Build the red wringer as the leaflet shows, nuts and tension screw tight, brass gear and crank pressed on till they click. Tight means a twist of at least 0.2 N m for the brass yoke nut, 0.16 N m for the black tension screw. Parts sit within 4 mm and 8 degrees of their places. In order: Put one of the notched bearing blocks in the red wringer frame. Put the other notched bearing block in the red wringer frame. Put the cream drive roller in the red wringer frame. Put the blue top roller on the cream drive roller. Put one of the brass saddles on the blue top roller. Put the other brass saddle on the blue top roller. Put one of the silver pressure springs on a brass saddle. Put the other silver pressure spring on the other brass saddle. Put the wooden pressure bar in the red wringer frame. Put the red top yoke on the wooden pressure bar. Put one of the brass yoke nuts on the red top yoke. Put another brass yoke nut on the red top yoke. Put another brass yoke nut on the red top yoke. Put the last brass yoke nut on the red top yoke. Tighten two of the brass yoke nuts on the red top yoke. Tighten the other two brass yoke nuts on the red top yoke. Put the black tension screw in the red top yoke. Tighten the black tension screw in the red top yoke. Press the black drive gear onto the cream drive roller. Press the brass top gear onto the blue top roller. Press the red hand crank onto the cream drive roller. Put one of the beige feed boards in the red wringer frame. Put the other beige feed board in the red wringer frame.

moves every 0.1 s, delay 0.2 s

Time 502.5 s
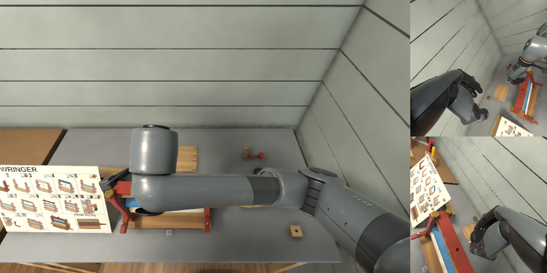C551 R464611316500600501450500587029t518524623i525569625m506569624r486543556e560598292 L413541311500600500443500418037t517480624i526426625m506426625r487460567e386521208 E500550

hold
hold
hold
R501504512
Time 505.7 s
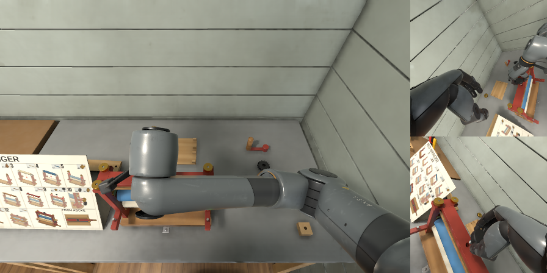C551 R465611316500600501450499587029t516524623i525569625m506570625r486543556e561599293 L413540312500600500443500418037t517480624i526426625m506426625r487460567e386521210 E500550

R502508496503499499500
R502508497
R501506499501500500500
R501506500
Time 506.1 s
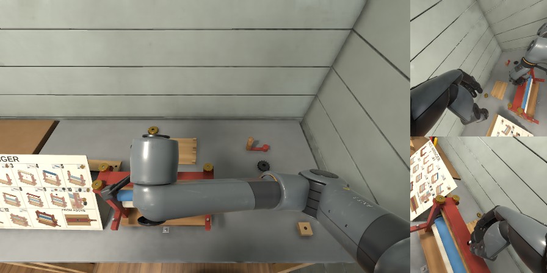C551 R465613315501600504450497586029t516524623i525569625m506570625r486543556e562599293 L413540312500600500443500418037t517480624i526426625m506426625r487460567e386521210 E500550

R500506500
R500505500
R500504500
hold
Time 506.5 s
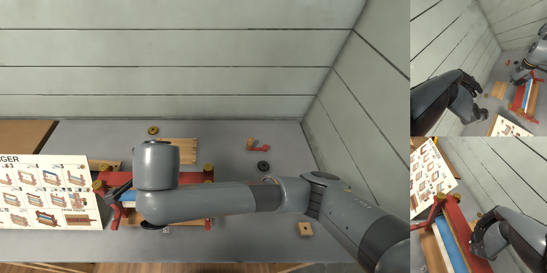C551 R465616315501600504450497586029t516524623i525569625m506570625r486543556e562600292 L413540312500600500443500418037t517480624i526426625m506426625r487460567e386521210 E500550

Rt506537485
hold
R500500500
hold
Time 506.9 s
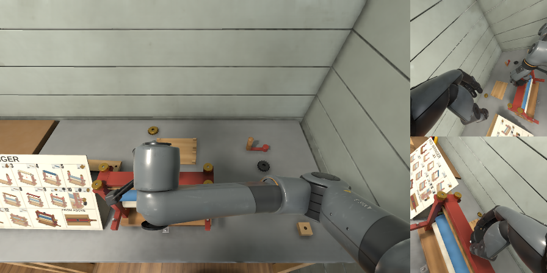C551 R465616315501600504450497586029t517524623i525569625m506570625r486543556e563600292 L413540312500600500443500418037t517480624i526426625m506426625r487460567e386521210 E500550

R501502500499500500500
R501504500498500501500
R500505500497500501500
R500504500497500501500
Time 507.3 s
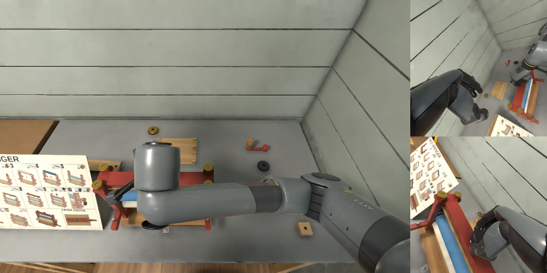C551 R465617315501600503450498586029t517524623i525569625m506570625r486543556e563600292 L413540312500600500443500418037t517480624i526426625m506426625r487460567e386521210 E500550

R500503500
hold
hold
R500502500499500499500
